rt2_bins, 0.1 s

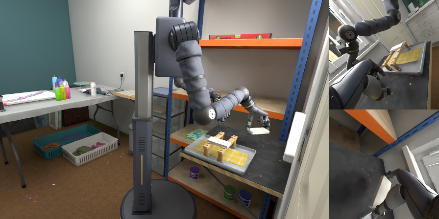R 516 -131 111, 6 -27 -96, 99 14 2, 96, tips 15 -12 123, 24 104 125, 7 102 125, -10 42 56, -22 41 51. L 367 14 90, 1 -44 -90, -4 90 -44, 21, tips 15 -22 124, 15 -72 125, 7 -43 74, -10 -40 66, -21 -39 60. Base. Camera -49 -1012 482, 6 95 -29, 100 -5 4

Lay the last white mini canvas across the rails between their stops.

0 117 126 130 127 128 114 29 128 128 128 128 128 128 128 128 128 128 128 128 128 128 128 128 128 128 128 128 128 200 128 128 128 128 128 128 128 128 128 128 128 128 128 128 128 128 128 128
